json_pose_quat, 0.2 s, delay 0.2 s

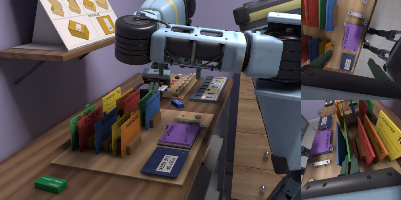R 496 -176 942, -1 76 -64, 100 1 0, 5. L 336 20 1091, 0 0 -100, -100 -1 0, 110. Base. Camera 73 1080 1357, 31 -90 -31, -95 -32 0
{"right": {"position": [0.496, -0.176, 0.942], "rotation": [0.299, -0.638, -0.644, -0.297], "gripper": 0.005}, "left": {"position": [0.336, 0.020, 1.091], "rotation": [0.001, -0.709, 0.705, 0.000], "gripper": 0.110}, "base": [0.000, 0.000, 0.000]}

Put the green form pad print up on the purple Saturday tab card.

{"right": {"position": [0.496, -0.176, 0.964], "rotation": [0.299, -0.639, -0.644, -0.297], "gripper": 0.000}}
